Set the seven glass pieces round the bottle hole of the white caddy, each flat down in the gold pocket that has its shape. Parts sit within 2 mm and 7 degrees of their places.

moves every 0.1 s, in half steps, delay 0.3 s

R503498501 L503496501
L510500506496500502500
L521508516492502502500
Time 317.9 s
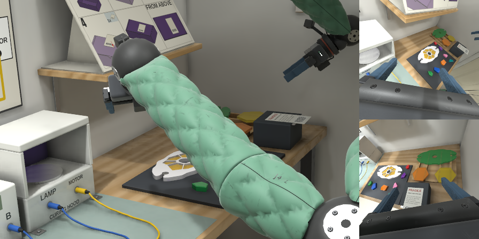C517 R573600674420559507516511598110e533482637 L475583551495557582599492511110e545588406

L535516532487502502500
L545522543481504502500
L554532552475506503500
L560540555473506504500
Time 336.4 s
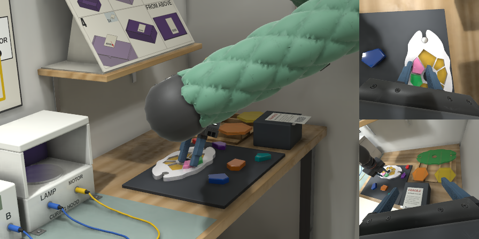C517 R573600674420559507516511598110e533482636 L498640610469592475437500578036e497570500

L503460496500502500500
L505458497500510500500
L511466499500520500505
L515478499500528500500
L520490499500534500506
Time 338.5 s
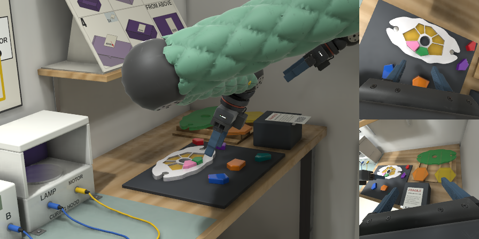C517 R573600674420559507516511598110e533482636 L516631610464592516541501591066e489552490

L525498501499538498500e495484489
L524500499499538498500e495484489
L524498499502538499500e493476490
L526496499502538499500e494476492
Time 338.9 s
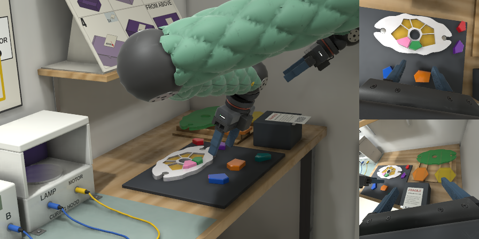C517 R573600674420559507516511598110e533482636 L521631611470592525565501576066e487548487

L528502498500538500500
L524508499500536500500
L521516498500532500500
L517518498500524500500
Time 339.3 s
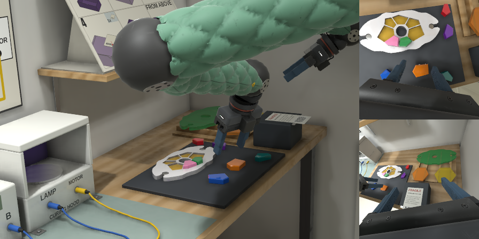C517 R573600674420559507516511598110e533482636 L525631611478592532582500557066e486543485

L511514499500514500500
L504508500
hold
hold
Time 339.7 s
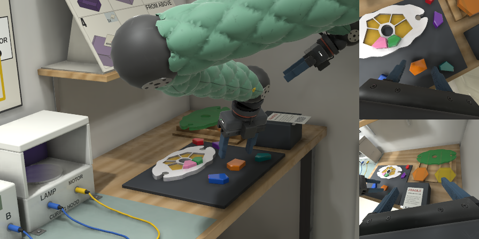C517 R573600674420559507516511598110e533482636 L529635611486592537594501535066e486542484

hold
L504510500e501504506
L505520502499498498500e502510508
L504522500e503514505
L502516499500500500460e503512501
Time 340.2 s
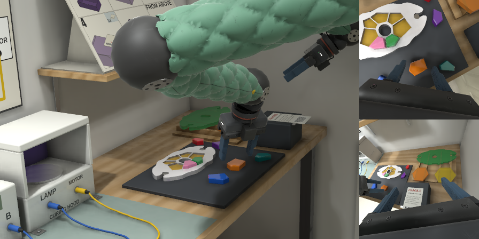C517 R573600674420559507516511598110e533482636 L530636611486592537594500534066e486543484

L500508500501500502460e502508499
L502502499500500500460e501502502
L502500499500500500490e499498503
L502500499500500500490
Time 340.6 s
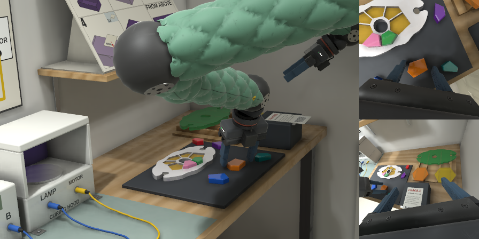C517 R573600674420559507516511598110e533482636 L530641611487592536594500535060e486545485

L502500499500500500490
hold
hold
hold
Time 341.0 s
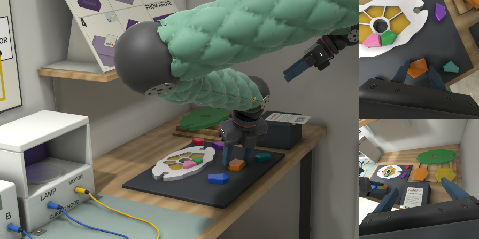C517 R573600674420559507516511598110e533482636 L530641611487592537594500535049e486545486

L502484499
L501468502500498500500
L484458512500494500500
L465460524500488500500e494476514
L447466537500482500500e495482522
L438478546500476500500e498494528
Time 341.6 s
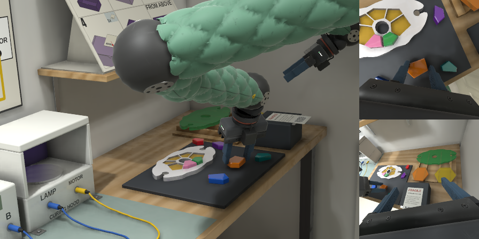C517 R573600674420559507516511598110e533482636 L530638611486592537594500535049e486544485

L431486551501474502500e500498536
L434498548501476502500e502506537
L444508540501480502500e505514533
L459518529501484502500e507522528
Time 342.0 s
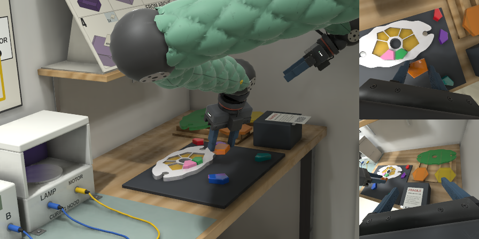C517 R573600674420559507516511598110e533482636 L521632617483592535590500545049e485540489

L477518516e505520515
L495514503e504514509
L504506498e503508505
L504500498e502506504
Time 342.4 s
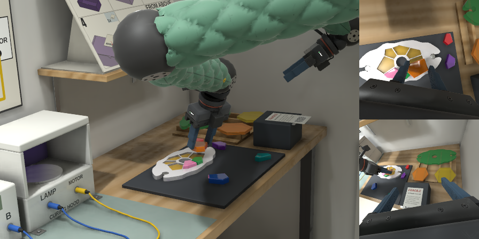C517 R573600674420559507516511598110e533482636 L506634627477592531580500560049e486542496

Le502506504
hold
L502498499
L502504499499498498500
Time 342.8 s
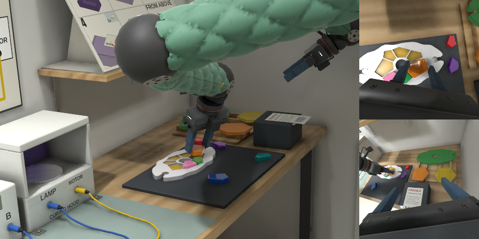C517 R573600674420559507516511598110e533482636 L505636628476592531580500560049e486543497

L502508499
L502508499
L501506497
L501506497
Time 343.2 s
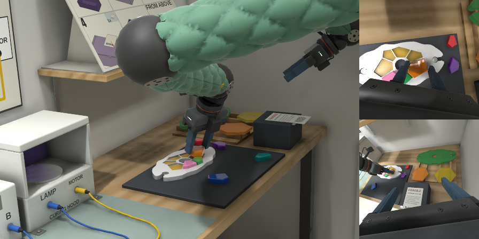C517 R573600674420559507516511598110e533482636 L505637628476592531579500561049e486544497

L502508499
L502504499
hold
hold
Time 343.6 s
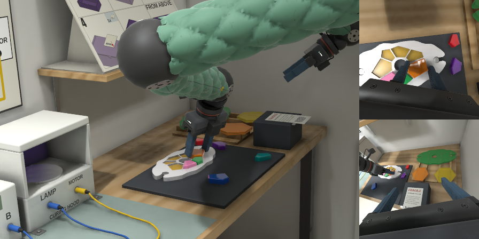C517 R573600674420559507516511598110e533482636 L505639628477592531579500561049e487545497

L502498499502500499510
L502498499502500499506
hold
hold
hold
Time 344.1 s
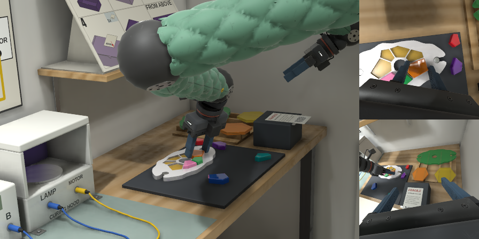C517 R573600674420559507516511598110e533482636 L505640628477592531579499561049e487546497

hold
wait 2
L504478498498500501500e497488508
L503460496498502501500e494476505
L506458488498510501500e492472493
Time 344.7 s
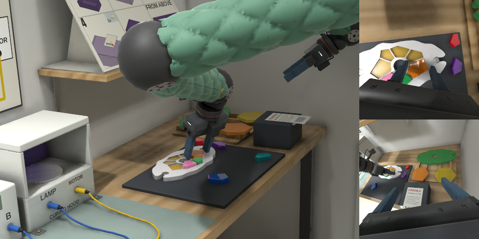C517 R573600674420559507516511598110e533482636 L505640628477592532579499561055e487546497

L508466476498518501504e491470478
L512480465500526500500e492474466
L511490459500532500503e493476459
L517498456500536500500e495480458
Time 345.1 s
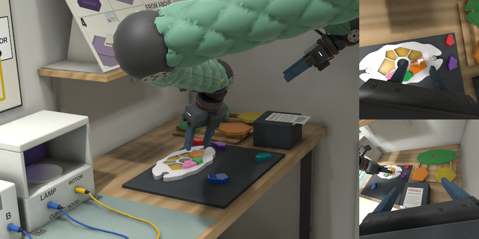C517 R573600674420559507516511598110e533482636 L506633627478592531582500557055e485541496

L514496455500536500503e496476460
L516498455500536500500e496474460
L515498457500536500500e497474461
L517498456500536500500e498472468
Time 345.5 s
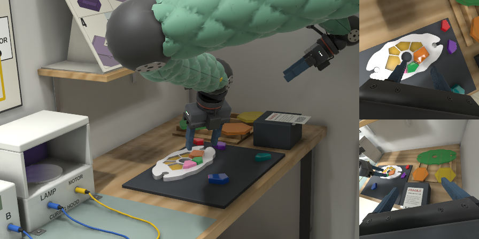C517 R573600674420559507516511598110e533482636 L509631618486592536593501536065e484535487

L517498456500536500505
L516498455500536500500
L514496455500536500500
L517498456499536498500
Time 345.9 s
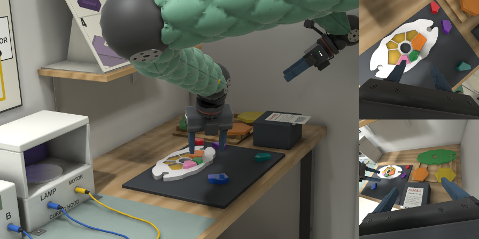C517 R573600674420559507516511598110e533482636 L512631609495592539600501510070e483529478

L518500455499538498500e498464487
L517502456498536501500
L515508457498534501500
L515516462499530498500
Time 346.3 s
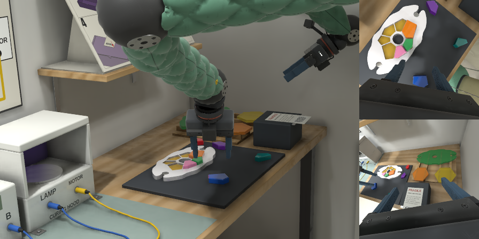C517 R573600674420559507516511598110e533482636 L514631599506592539598501482070e483523471

L512518470499524498500
L507516483
L505508496498504501500
L503502501
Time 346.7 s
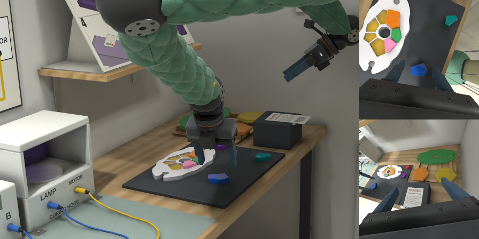C517 R573600674420559507516511598110e533482636 L517634590515592536591501459070e484518467

hold
hold
hold
hold
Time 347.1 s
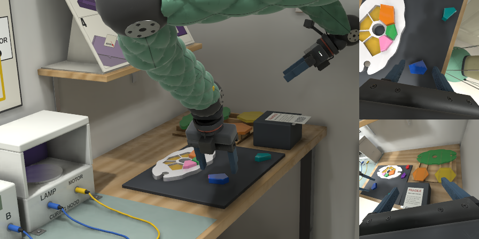C517 R573600674420559507516511598110e533482636 L517636589516592535590500456070e484518466

hold
L505498502
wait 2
L503498501
hold
L503500501
L502510499e499508512
L502520499502500499500e499512512
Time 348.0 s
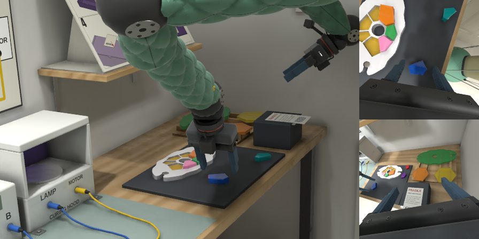C517 R573600674420559507516511598110e533482636 L518636589516592534590500456070e484518467

L502520499e500516509
L503514501500500500460
L503508501500500500460
L503504501500500500460
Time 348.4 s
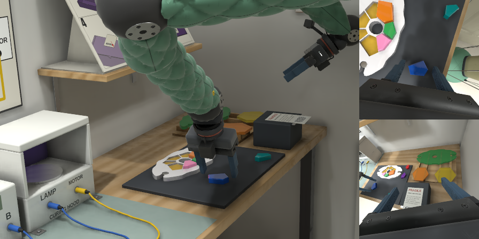C517 R573600674420559507516511598110e533482636 L517639589517592535590500456070e483519467

L503500501500500500460
L503498501500500500490
L503498501500500500490
L503498501498500501490
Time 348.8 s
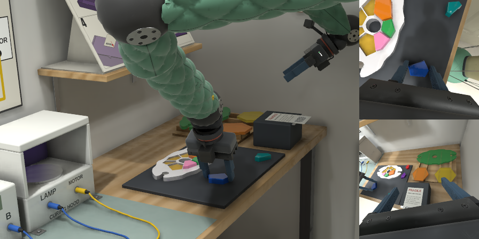C517 R573600674420559507516511598110e533482636 L517641589517592535590500456053e484521468

hold
hold
hold
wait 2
L504482500
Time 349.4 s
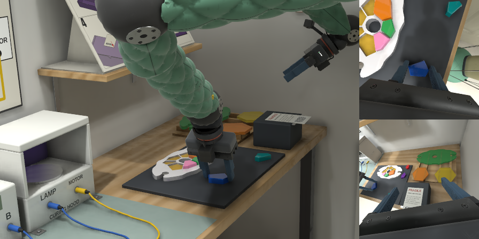C517 R573600674420559507516511598110e533482636 L517641589517592534590500456053e484521468

L503464501500498500500
L497458504500490500500
L493460508500482500500
L488468512501474502500e500496496
L484474517501466502500e500504500
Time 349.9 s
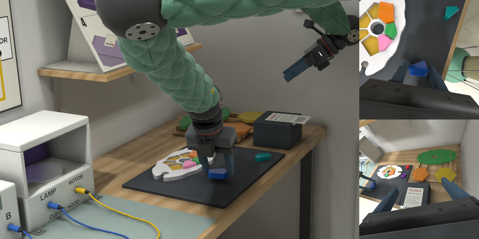C517 R573600674420559507516511598110e533482636 L517637590517592535591500458053e484519467

L484484517500464500500e501516502
L484492517500464500500e502526504
L482494518501462502500e501526502
L483498515501464502500
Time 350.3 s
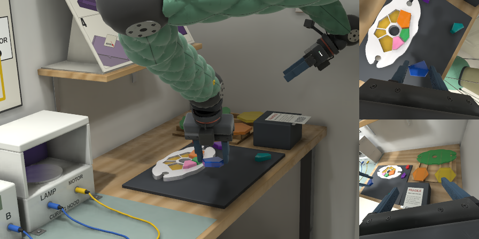C517 R573600674420559507516511598110e533482636 L514631592509592538597500478053e484518465

L483498515500464500500
L483498515500464500500
L483498515500464500500
L483498515501464502500e502528517
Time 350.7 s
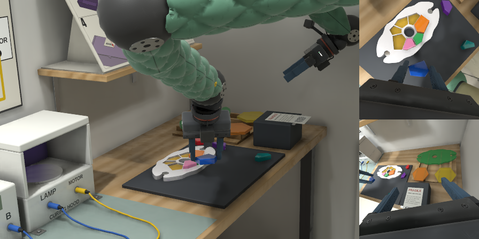C517 R573600674420559507516511598110e533482636 L509631596498592539600500505053e484523464

L483496515501464502500e500520522
L485498514500464500500
L483498515500464500500
L483496515499464503500
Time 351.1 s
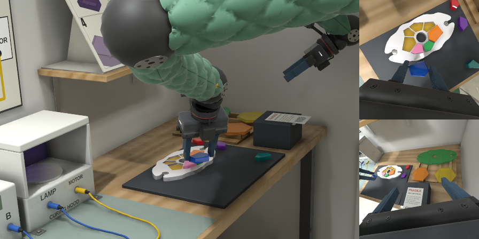C517 R573600674420559507516511598110e533482636 L505631599488592537595500531053e485530466

L485498514498464501500
L483496515500464500500e501522529
L482496513500464500500e501518529
L484498512501464502500e501520530
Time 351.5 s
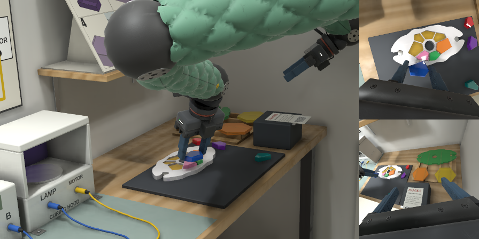C517 R573600674420559507516511598110e533482636 L501631602478592532583500556053e485535469

L484498512501464502500
L484496512500464500500
L484496512498464501500
L484498512498464501500
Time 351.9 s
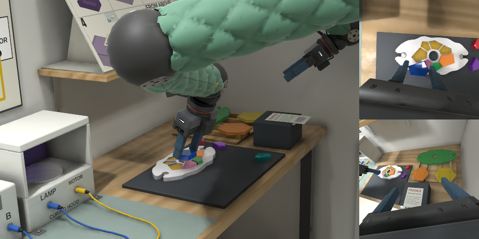C517 R573600674420559507516511598110e533482636 L497631604471592526567500574053e486539474

L482498513500464500500
L485502514500464500500e503518539
L487510511500470500500
L493518508500476500500
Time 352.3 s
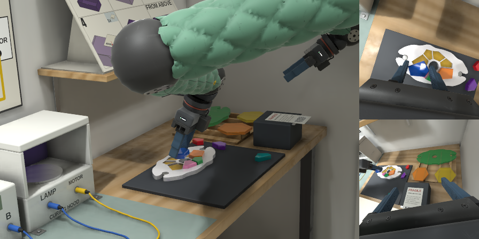C517 R573600674420559507516511598110e533482636 L492631607465592516542500591053e486543480

L496520502
L500514500501496502500
L502506499
L502500499
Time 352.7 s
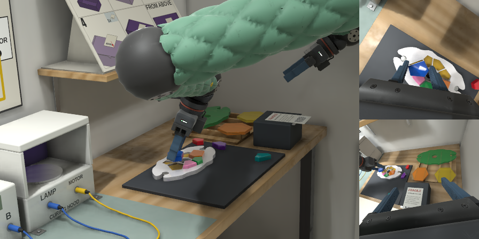C517 R573600674420559507516511598110e533482636 L490634610463592508522500597053e487547486

hold
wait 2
L502506499
L502514499
L503514501
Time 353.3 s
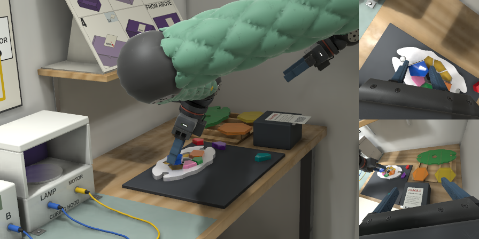C517 R573600674420559507516511598110e533482636 L489636610462592508522500598053e487549487

L503508501
L502506499
L502506499
L502504499
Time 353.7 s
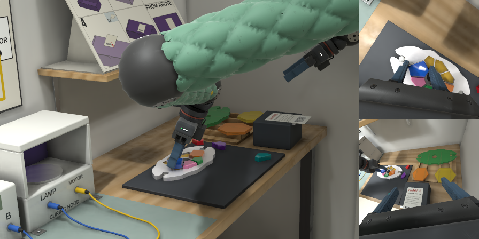C517 R573600674420559507516511598110e533482636 L489639610462592508522500598053e488550487

hold
L502500499499500498500
hold
hold
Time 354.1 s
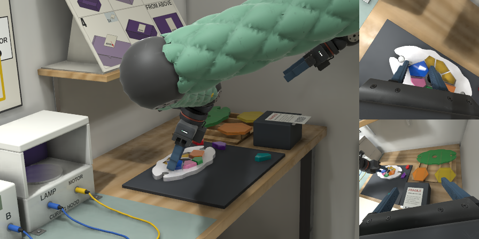C517 R573600674420559507516511598110e533482636 L489640610462592508522500598053e488551487

L502500499500500500510
L502500499500500500506
hold
hold
hold
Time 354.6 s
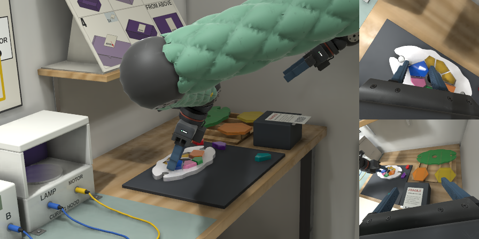C517 R573600674420559507516511598110e533482636 L489640610463593508522500598053e488551487

hold
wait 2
L502482499
L503464501499498503500e495482507
L506454513499492503500e494482525
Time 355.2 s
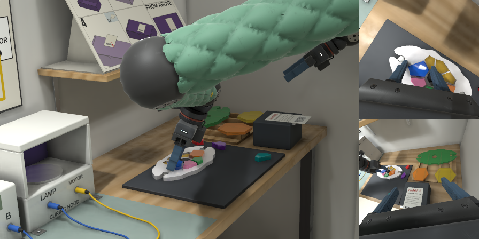C517 R573600674420559507516511598110e533482636 L489640610463593508522500598059e488551487

L513460527501482502497e499496538
L517478540502474504500
L519490549502468504500
L522496554502466504500
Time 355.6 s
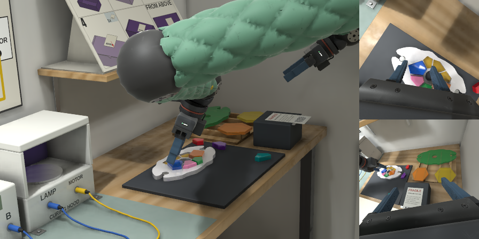C517 R573600674420559507516511598110e533482636 L489634611462592507519501598059e487548489

L521498552503466505500
L521496552503464505500
L522498549502464504497
L524496553502464504500e526522581
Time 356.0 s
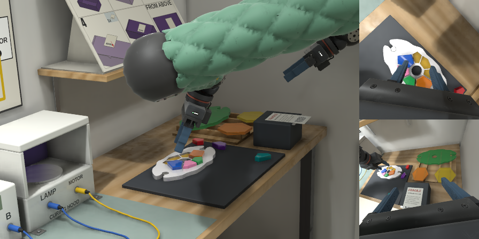C517 R573600674420559507516511598110e533482636 L493632621459591499497499600056e489552502

L523496551503466505500
L523496551503466505500
L523498551502464504500
L522496554502464504500
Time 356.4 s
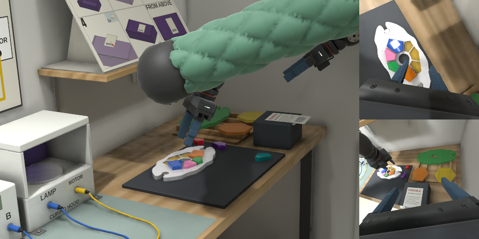C517 R573600674420559507516511598110e533482636 L497632631458590491474498596053e494558518

L521496552504466503500
L522502549504466503500
L524508549502466504500
L520512541502472504500
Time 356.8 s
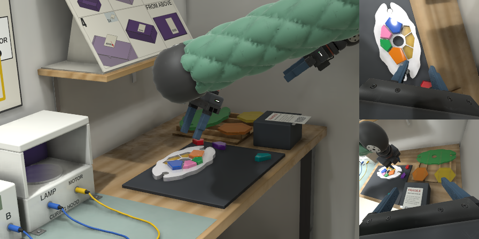C517 R573600674420559507516511598110e533482636 L502632644460589479446495584053e500562534

L515518531503480501500
L508514516503488501500
L502506504
hold
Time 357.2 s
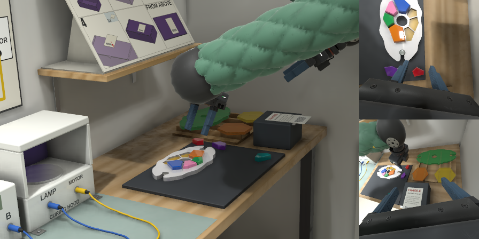C517 R573600674420559507516511598110e533482636 L506634655464589471428493569053e509567547

hold
hold
hold
hold
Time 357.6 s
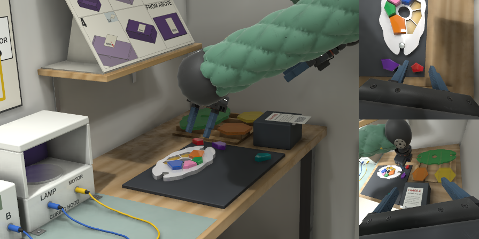C517 R573600674420559507516511598110e533482636 L507636658465589470424492564053e511568550

hold
L500496496
hold
hold
hold
